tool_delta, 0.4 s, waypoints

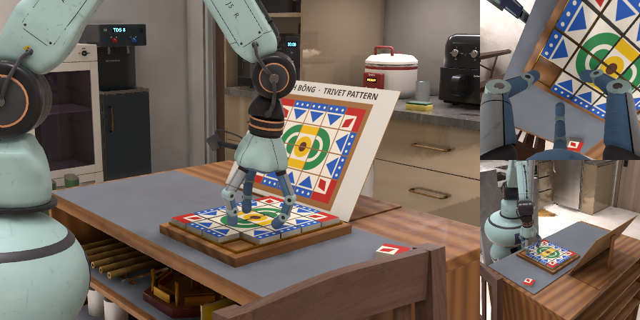R 21 341 1111, -14 99 6, 74 7 67, 72, tips 0 -44 147, 38 22 147, -38 22 146. Base. Camera 418, 0 21 98, 100 0 0

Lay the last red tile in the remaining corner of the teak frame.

R372602476496489478500t500500500i500500500m499500500
